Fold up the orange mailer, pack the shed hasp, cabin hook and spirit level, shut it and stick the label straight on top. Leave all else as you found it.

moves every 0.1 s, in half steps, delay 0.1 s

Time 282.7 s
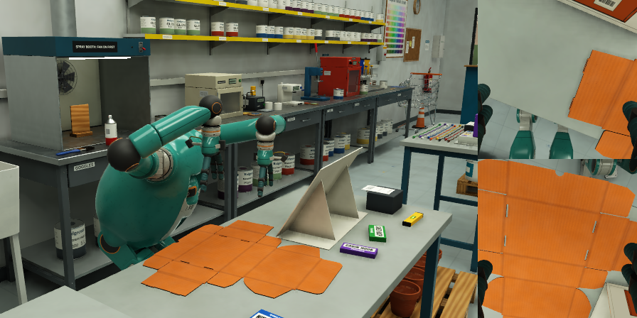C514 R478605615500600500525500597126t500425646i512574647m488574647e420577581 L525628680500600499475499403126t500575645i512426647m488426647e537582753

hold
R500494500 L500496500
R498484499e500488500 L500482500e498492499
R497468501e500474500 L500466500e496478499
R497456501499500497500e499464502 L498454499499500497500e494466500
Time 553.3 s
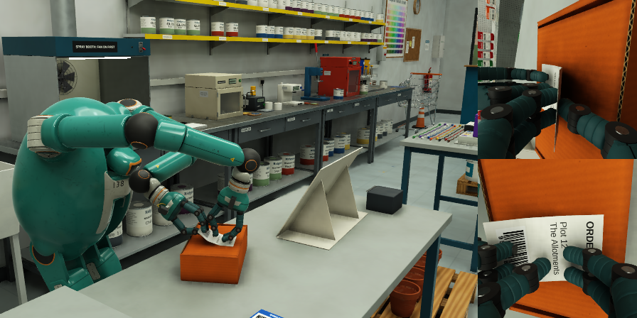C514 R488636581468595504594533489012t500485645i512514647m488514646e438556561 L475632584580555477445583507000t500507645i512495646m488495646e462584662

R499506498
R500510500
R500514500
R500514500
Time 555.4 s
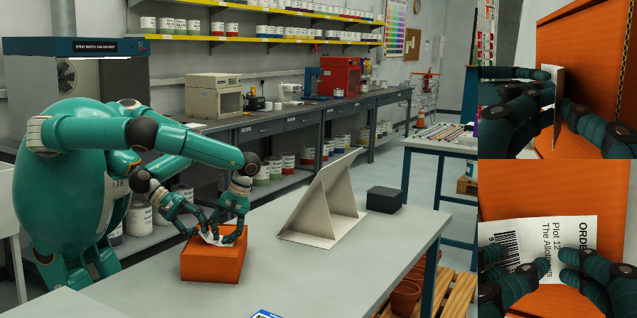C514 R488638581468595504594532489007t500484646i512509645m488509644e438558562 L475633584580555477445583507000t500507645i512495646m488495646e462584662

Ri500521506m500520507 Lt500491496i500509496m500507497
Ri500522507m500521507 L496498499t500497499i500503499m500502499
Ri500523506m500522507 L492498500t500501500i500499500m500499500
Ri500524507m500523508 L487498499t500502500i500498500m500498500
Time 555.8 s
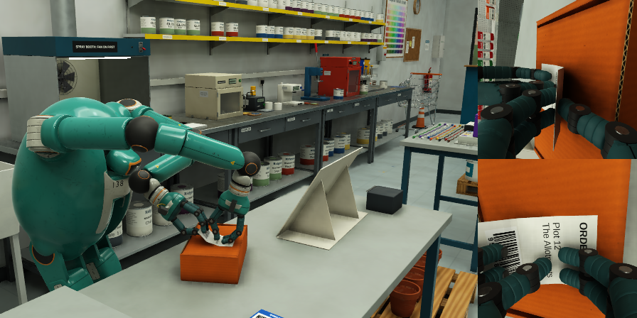C514 R488638581468595504594532489006t500486645i512509645m488509645e438558562 L474633584580555477445583507000t500508645i512494646m488495646e462584662

Ri500525507m500524508 L485496500t500502499i500496500m500496500
Rt500501500i500526507m500525508 L484496501t500502498i500495500m500495500
R494532500i500527507m500527507 L481498499t500502498i500494500m500494500e498494492
Rt500499500i500528507m500528507 L477498500
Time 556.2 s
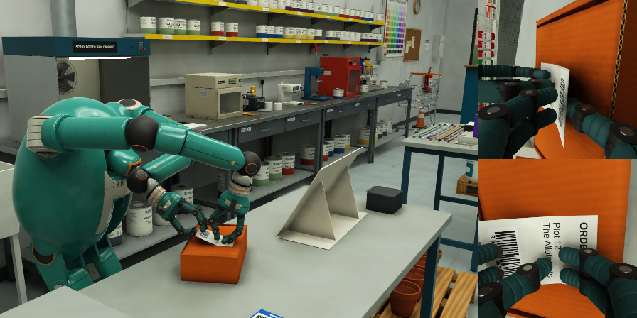C514 R488638581468595504594532489006t500486645i512509645m488509645e438558561 L473632585581554477445584506006t500515647i512491646m488492646e462584661

Ri500529507m500529507 L475496501
R498530499i500530507m500530507 L475496499t500498497
Rt500499500i500531507m500531507 L473498500
Ri500533507m500533507 L471498500
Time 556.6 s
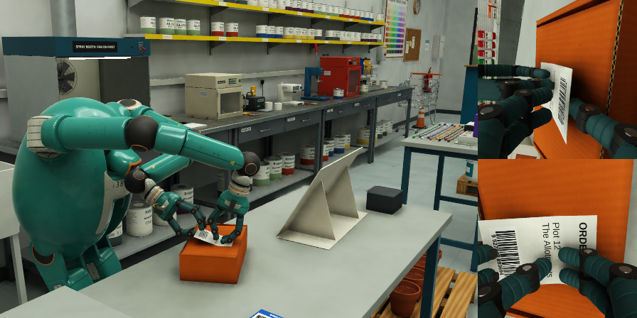C514 R488638581468595504594532489006t500486645i512509645m488509645e438558561 L471632585581554477446584506013t500518647i512487646m488487646e462584660

Ri500534507m500534507 L468498499t500496496
R499530498i500535507m500535507 L472498498
Ri500536507m500536507 Lt500495496
Ri500537507m500537507 Lt500495497
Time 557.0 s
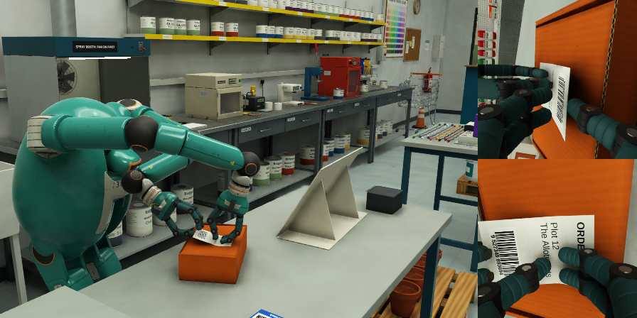C514 R487638581467594504594533489007t500485645i512509645m488509645e438558561 L470632585581554477446584506013t500518646i512487646m488487646e461584660

Ri500538507m500538507
Ri500538506 Lt500499500
Rm500536506 L504500501499500504500t500501502
L503486512503500524500
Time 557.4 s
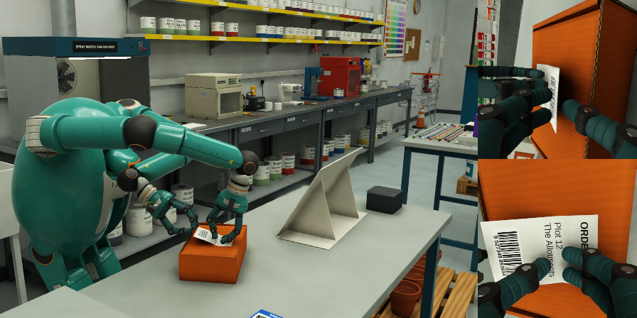C514 R487637581468595504594532489010t500485645i512513646m488512646e438558561 L466631585580554476445584507009t500513643i512487646m488487646e461584659

Rm500536505 L501470527506500544500
R503534497m500537505 L505464544509504552500t500500501e542480565
R505532496i500537505 L508468562509508547500e543480577
L513476575512512534500
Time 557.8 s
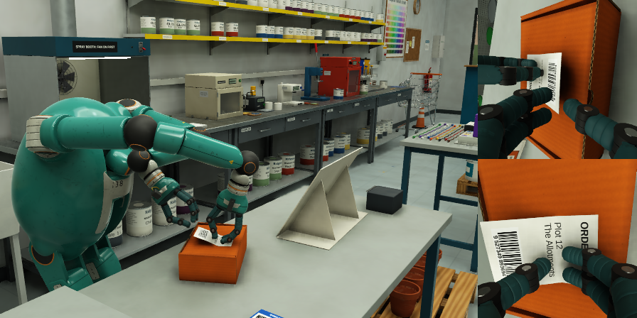C514 R487637581468595504594532489011t500485645i512513646m488513646e438558561 L465626591563575478425566510010t500515645i512487646m488487646e467582669

Rm500537505 L519482588513514523500
L521486594513514517500
L519488594515516516500
L521486594515516516500e516478597
